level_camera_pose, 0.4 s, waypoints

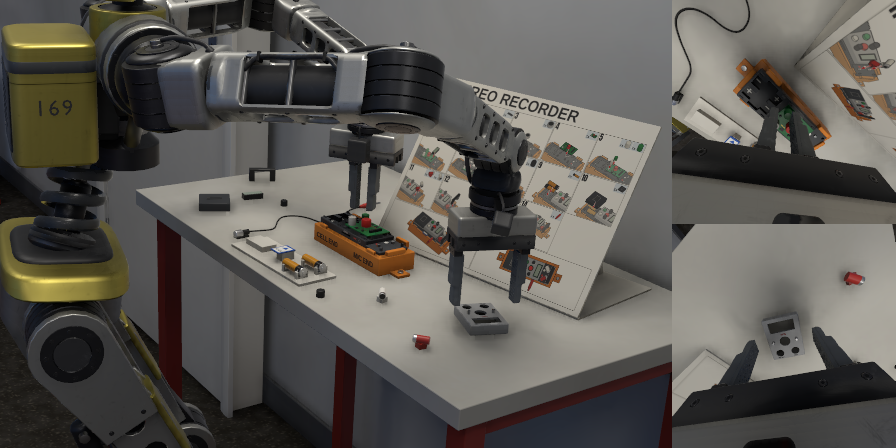R 230 564 1348, 0 100 0, -98 0 -21, 76. L 67 532 1643, 0 100 1, 93 0 -37, 17. Base. Camera 615, 1 33 94, 100 -4 0
R558641587500600500402500479076 L517633661500600501593500463017 B500500500

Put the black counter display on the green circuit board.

L493633691500600500600500499057
